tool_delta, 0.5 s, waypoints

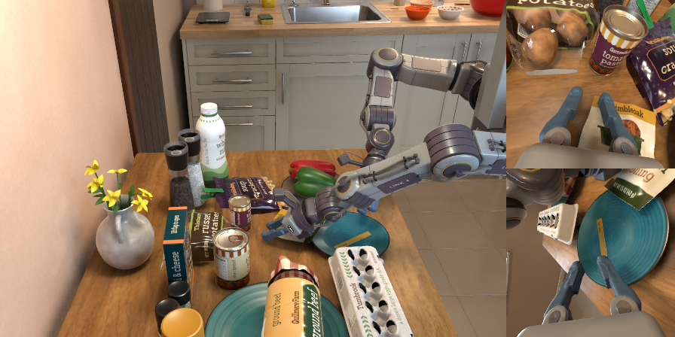R 261 654 936, -28 56 -78, -49 61 62, 20. L 29 702 912, -74 62 27, 35 0 94, 24. Base. Camera 725, -1 50 87, 100 2 0

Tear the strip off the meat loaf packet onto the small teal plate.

R517499420485490469530 L501500499500500500548 B499500500
